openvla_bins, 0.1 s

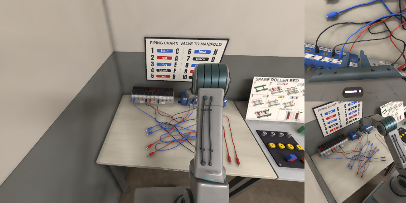R 268 10 901, -6 60 80, -95 21 -23, 30. Base. Camera 706, 0 -75 -66

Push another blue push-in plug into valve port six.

112 133 122 128 108 110 70 128 128 128
